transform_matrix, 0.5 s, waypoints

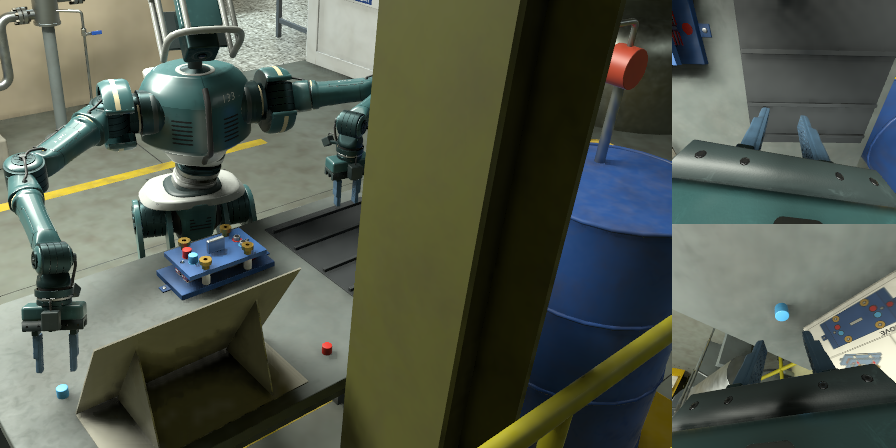R 656 -446 74, 41 -12 -90, 26 97 -1, 51. L 363 299 167, -1 0 -100, -6 100 0, 41. Base. Camera 1831 -435 1041, -78 38 -50, 40 91 6
right matrix: -0.874 0.256 0.413 0.656 0.227 0.967 -0.119 -0.446 -0.430 -0.010 -0.903 0.074; gripper: 0.051
left matrix: -0.998 -0.057 -0.006 0.363 -0.057 0.998 0.003 0.299 0.006 0.003 -1.000 0.167; gripper: 0.041
base: 0.000 0.000 0.000

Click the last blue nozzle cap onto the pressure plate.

right matrix: -0.874 0.256 0.413 0.657 0.231 0.967 -0.110 -0.442 -0.428 -0.001 -0.904 0.014; gripper: 0.039
